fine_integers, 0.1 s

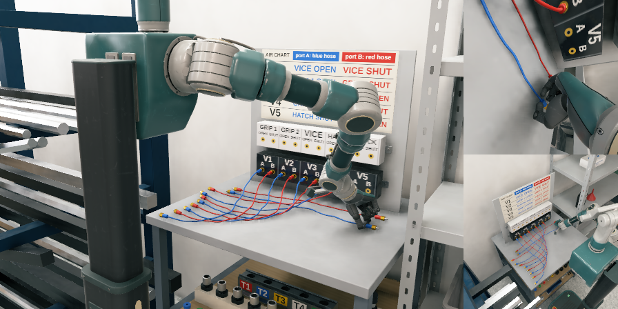R 596 -337 -1, 0 -48 -88, 100 2 -1, 6, tips 17 32 107, 18 62 107, 6 43 74, -10 40 66, -21 39 60. Base. Camera -651 -737 562, 78 57 -26, 59 -81 0
59561,-33732,-67,19193,19698,-4938,583,1700,3185,10667,1787,6210,10747,619,4326,7397,-1014,4040,6615,-2096,3871,5990,0,0,0

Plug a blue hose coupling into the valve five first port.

59481,-33491,-254,19181,19723,-4961,0,1800,3586,10668,1886,5712,10849,610,4343,7426,-1019,4053,6565,-2099,3916,5953,14,4,1
